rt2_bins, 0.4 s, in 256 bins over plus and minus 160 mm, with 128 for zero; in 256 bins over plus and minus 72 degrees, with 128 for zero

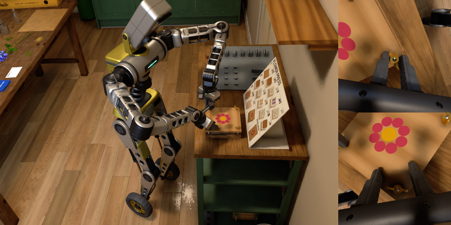R 428 24 73, 20 63 -75, 95 -30 0, 46. L 354 135 73, -1 0 -100, -97 24 1, 19. Base. Camera 970 -1070 1253, -44 60 -67, 84 53 -8

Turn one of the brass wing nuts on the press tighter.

0 128 128 128 128 128 128 149 128 129 127 128 128 134 254 128 128 128
